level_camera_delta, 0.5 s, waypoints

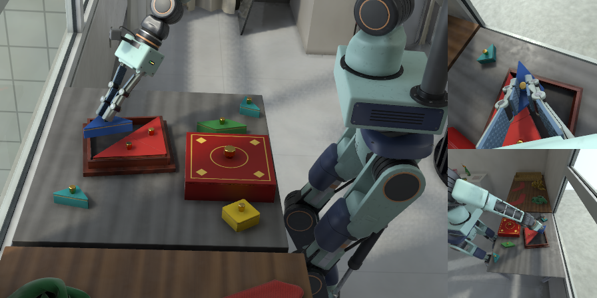R -222 813 1338, -46 78 -42, -67 0 74, 14. Camera 943, 4 56 83, 100 -7 0

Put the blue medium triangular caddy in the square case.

R473503577499434500487
